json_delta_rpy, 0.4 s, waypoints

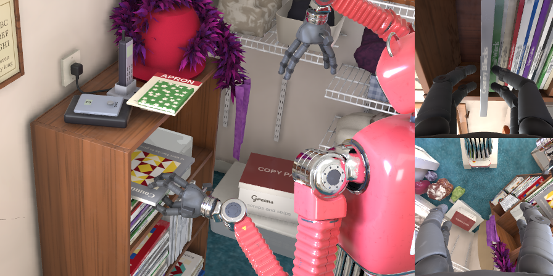R 469 46 477, 0 0 -100, 0 100 0, 126, tips 18 -74 147, 18 74 147, -18 74 147, -18 -74 147. L 418 506 187, 71 71 -1, 0 -1 -100, 27, tips 18 21 146, 18 -22 147, -18 -22 146, -18 22 146. Camera -959 980 1263, 78 -35 -52, -37 -93 7

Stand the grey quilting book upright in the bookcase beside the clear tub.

{"right": {"position": {"x": 0.2, "y": 0.0, "z": 0.0}, "ring": {"ring_x": 0.0, "ring_y": 0.1, "ring_z": 0.0}}, "left": {"position": {"x": -0.2, "y": 0.1, "z": -0.6}, "rotation": {"roll": 0.0, "pitch": 0.1, "yaw": 0.1}, "grip": 0.16, "thumb": {"thumb_x": 0.0, "thumb_y": -3.0, "thumb_z": 0.0}, "index": {"index_x": 0.0, "index_y": 5.0, "index_z": -1.0}, "middle": {"middle_x": 0.0, "middle_y": 3.5, "middle_z": 0.0}, "ring": {"ring_x": 0.0, "ring_y": -3.0, "ring_z": 0.0}}}
